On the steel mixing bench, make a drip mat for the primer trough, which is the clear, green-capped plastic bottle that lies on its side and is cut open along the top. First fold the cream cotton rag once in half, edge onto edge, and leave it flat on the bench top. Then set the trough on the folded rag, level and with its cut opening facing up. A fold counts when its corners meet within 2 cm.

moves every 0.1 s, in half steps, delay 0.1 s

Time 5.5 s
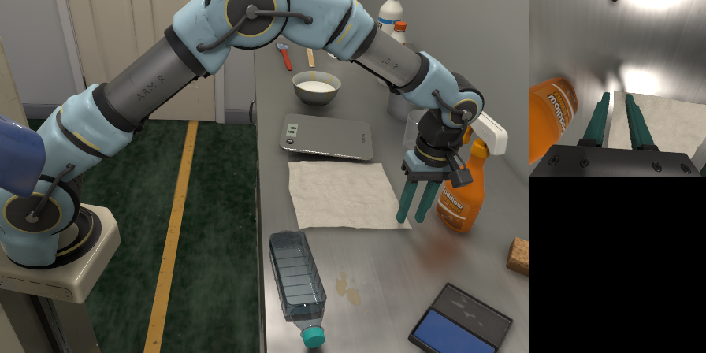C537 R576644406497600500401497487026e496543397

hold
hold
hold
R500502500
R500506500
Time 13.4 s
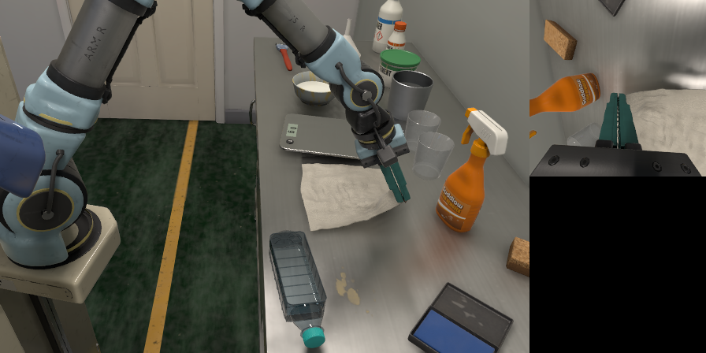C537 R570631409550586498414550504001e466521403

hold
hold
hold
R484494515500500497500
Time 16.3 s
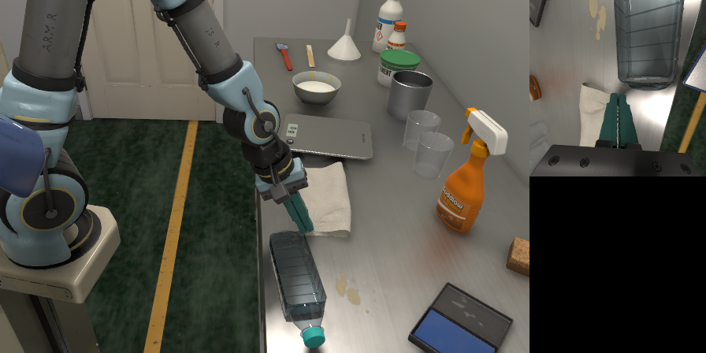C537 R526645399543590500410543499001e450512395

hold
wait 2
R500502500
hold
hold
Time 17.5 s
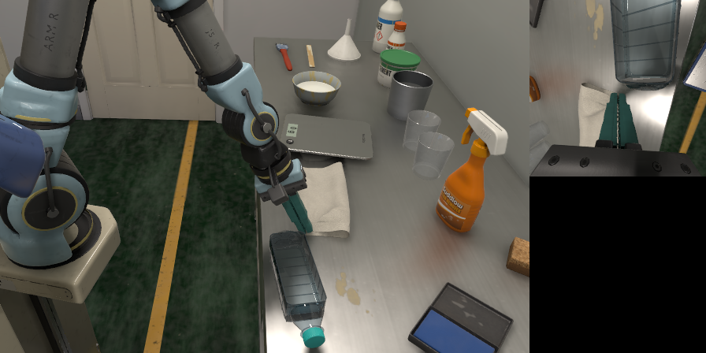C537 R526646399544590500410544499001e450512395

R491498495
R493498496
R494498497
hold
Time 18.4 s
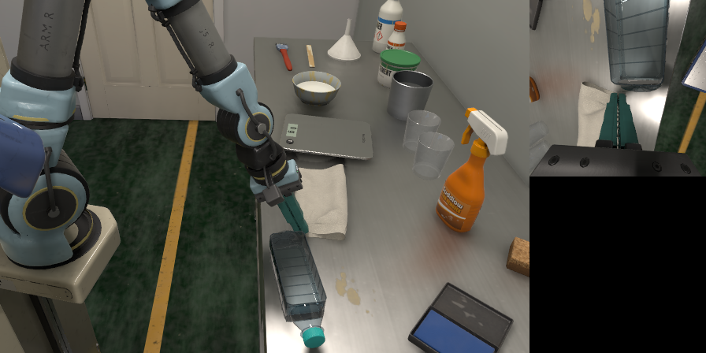C537 R524645398543590500410543499003e448512395

R504496498
R496494499500500503500
R487492502499502507500
R485486502498502511500
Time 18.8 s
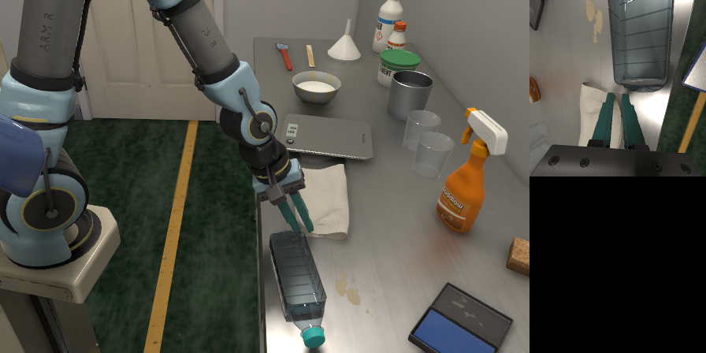C537 R525645398543590500410543499012e448511393

R485478502496500516500
R489468500498498520500
R493458502499496524500
R499452499500494530500
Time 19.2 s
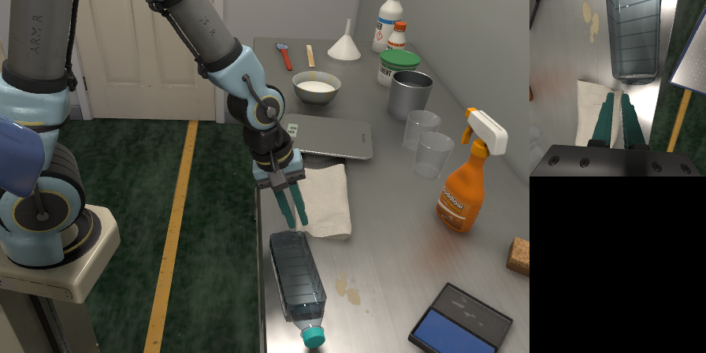C537 R522640399532595498405532499012e445510387

R501448490501492531540
R503456473501490528540
R504466455501490525540
R500476432501490517540
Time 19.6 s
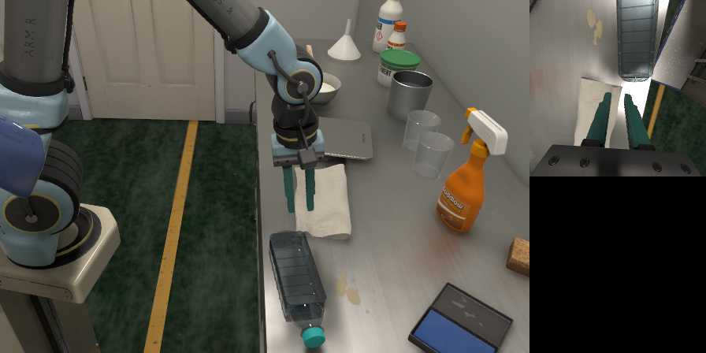C537 R522630396511599499401511493026e446510384

R496484417500490508540
R493490420500492506536
R493494431499494504500
R494498442497496503500
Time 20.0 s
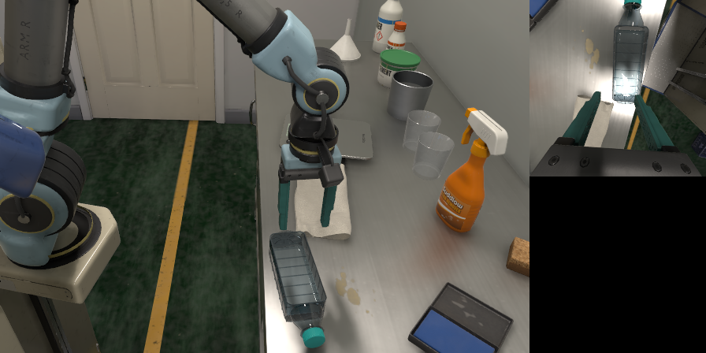C537 R522626380502600501401502486062e447510380

R494500456499498501500
R496500477
R498498493
hold
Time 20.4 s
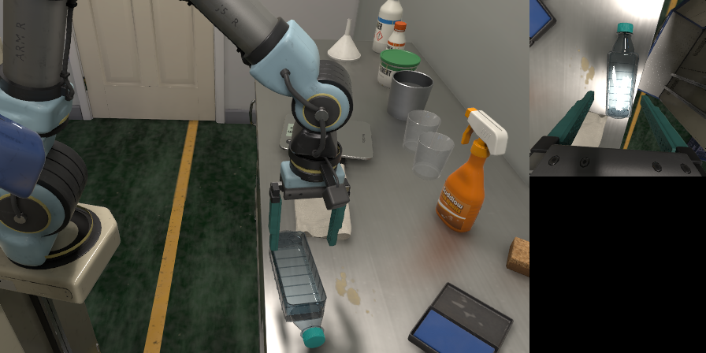C537 R521626370500600500401500484080e447510378

hold
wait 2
R497518497501498501500
R494538497
R494554497
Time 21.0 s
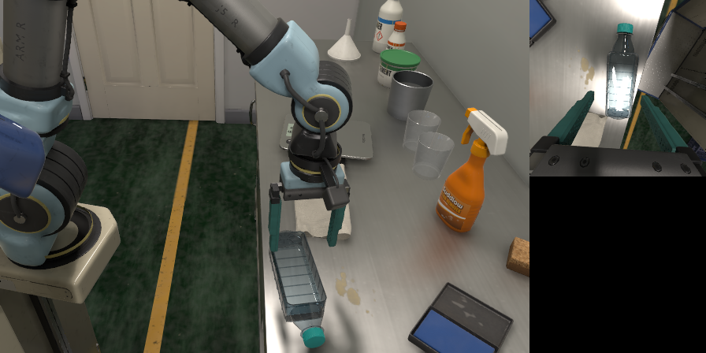C537 R520627370500600500401500483080e448510378

R494560497
R496560499
R497552500
R499540499
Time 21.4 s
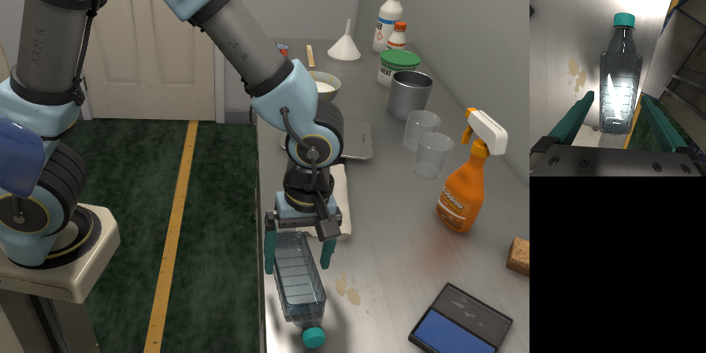C537 R519640370499600500401500483080e456513378

R499528499
R500512500
hold
hold
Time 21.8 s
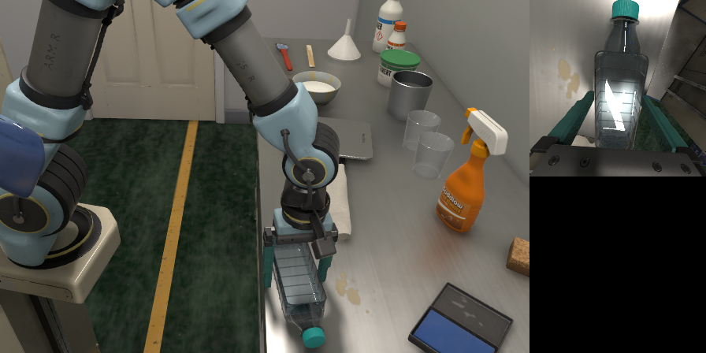C537 R519646370500600501401500483080e461515378

R500498500500498500497
R499498499500498500496
hold
R500500500500500500497
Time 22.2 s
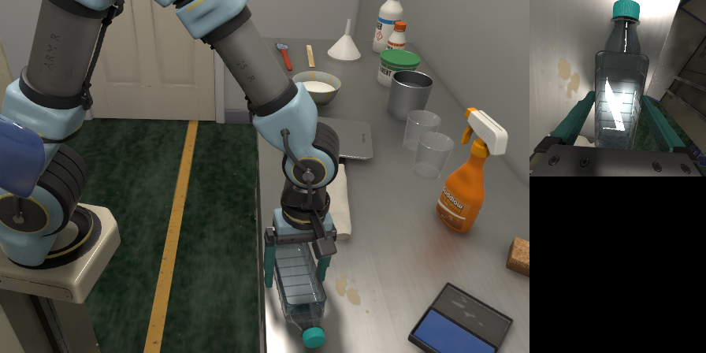C537 R519646370500600501402500482076e461515378

R500500500
R500498500500500500497
hold
R500498500500500500497
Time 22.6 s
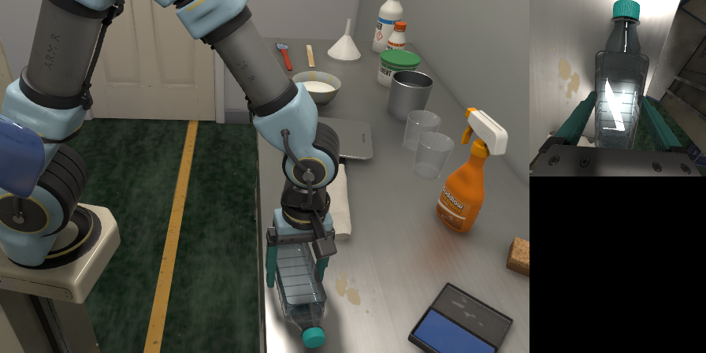C537 R519646370500600500402500482070e461515378

hold
R499500499500500500497
hold
R500498500500500500497
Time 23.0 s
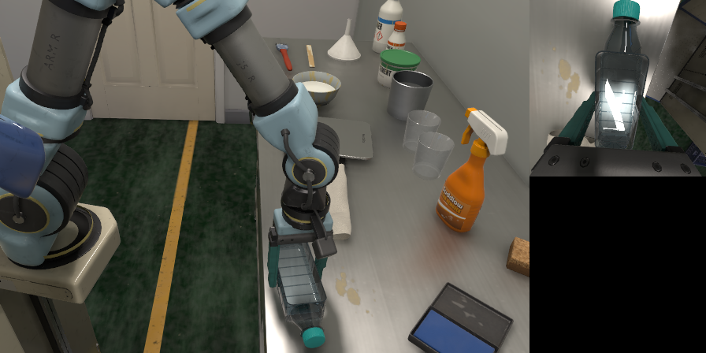C537 R519646370500600500402500482064e461515378

R500498500
R500498500500500500497
hold
hold
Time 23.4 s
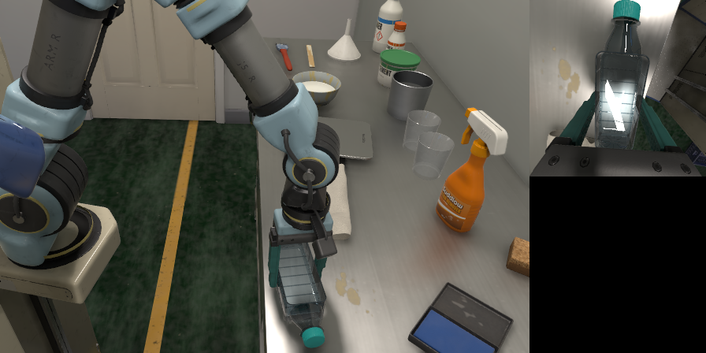C537 R519646370499600500402500482062e461515378

R500498500500500500508
hold
hold
hold
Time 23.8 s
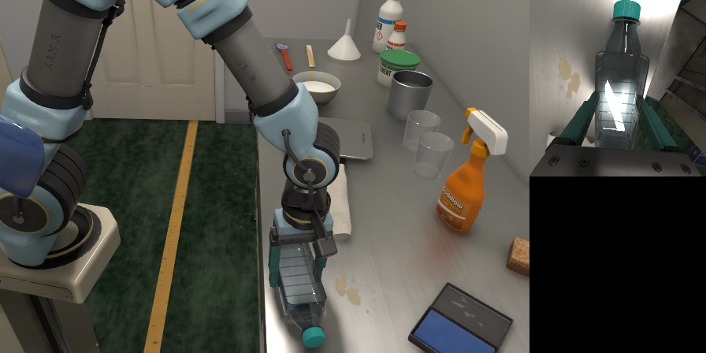C537 R519646370499600500402499482062e461515378

hold
hold
hold
hold
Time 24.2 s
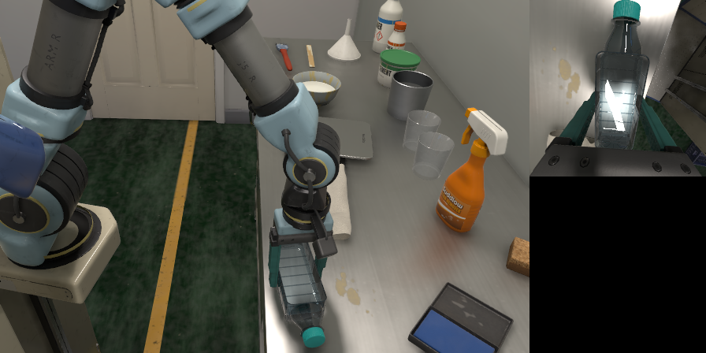C537 R519646370499600500402500482062e461515378

R499496499
hold
hold
R500498500
